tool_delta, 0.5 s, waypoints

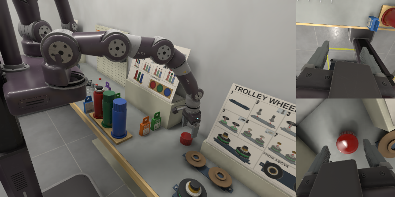R 273 517 685, 12 99 4, 31 0 -95, 84. L -429 325 980, 0 100 -2, 57 -2 -82, 78. Base. Camera 598, 5 46 89, 99 -10 0

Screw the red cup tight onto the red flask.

R491504550 L499499501501500501500 B500500500
